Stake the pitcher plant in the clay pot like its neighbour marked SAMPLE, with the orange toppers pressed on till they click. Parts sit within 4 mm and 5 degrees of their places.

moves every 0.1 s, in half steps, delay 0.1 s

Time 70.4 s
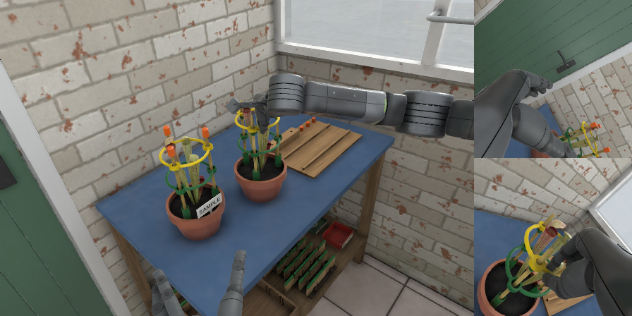C534 R508604433494595530484469594000t516539624i516555625m506545563r490543556l478542551e592584400 L479595319482492598598490518096t515512623i521394624m504394625r487393622l472396602e563653253

hold
hold
Rt500507498i501493498
Rt500502499i500498499
Rt500499500i500501500
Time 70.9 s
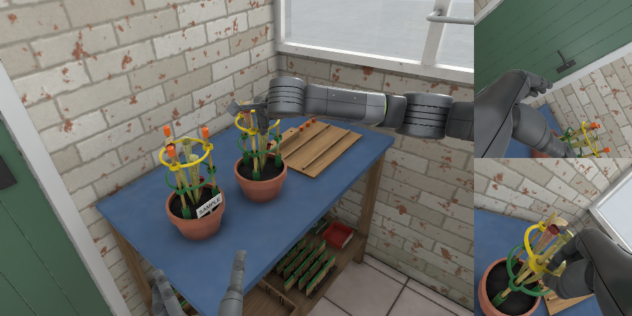C534 R508605432494595530484469594000t516538624i516555625m506545563r490543556l478542551e592585400 L479595319482492598598490518096t515512623i521394624m504394625r487393622l472396602e563653253

Ri500501500
Rt501499500i500502500
Rt501498500i500502500
Rt500496500i499504500
Rt500497500m500500501r500499501l500500501
Rt499498500m500499505r500498504l500499504
Rt499499500m500499504l500499503
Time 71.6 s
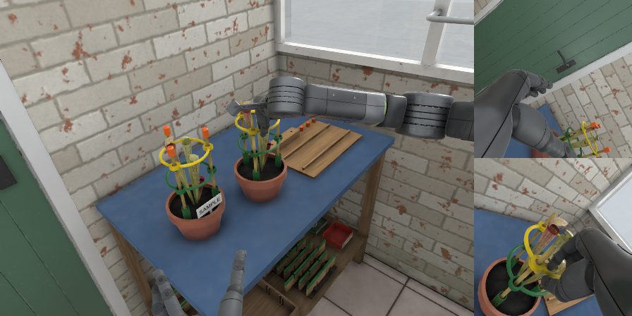C534 R508605432494595530484469594004t516534624i516560625m506545563r490543556l478542551e592585400 L479595319482492598598490518096t515512623i521394624m504394625r487393622l472396602e563653253

Rt499499500i500501500m500500505r500498506l501498505
Rm500500503r500499504l501500503
Rr500500504l500500503
Rm500498504r500500502l500500502
R503496499r500500502
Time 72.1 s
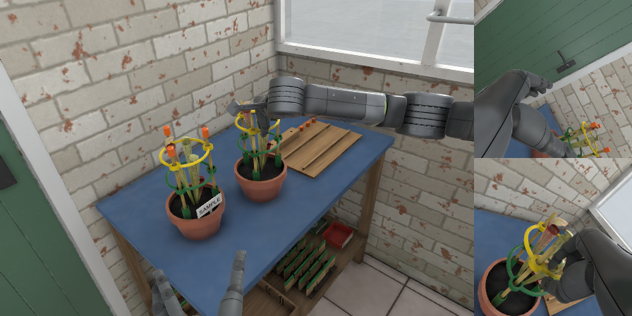C534 R508605432494595530484469594006t515533624i515562626m507544569r490541563l478540557e592585400 L479595319482492598598490518096t515512623i521394624m504394625r487393622l472396602e563653253

R504486498m500499504r500500502
R504474493r500500502l501500501
R504462489m500501501
R505454487m500501501
R503438486l500499501
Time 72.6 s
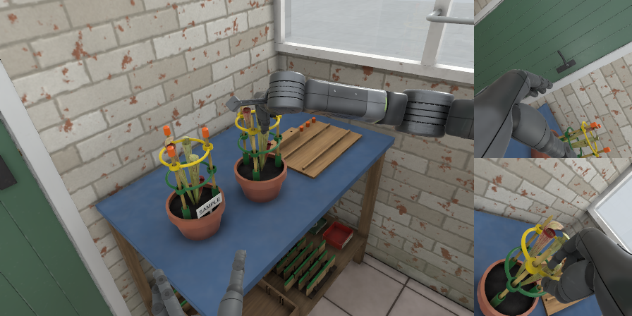C534 R508601431494595530485469594005t515533624i515562626m507543574r490541566l479540559e592584400 L479595319482492598598490518096t515512623i521394624m504394625r487393622l472396602e563653253

R507428488
R521428500
R540436523e523466525
R560458552
R574482572
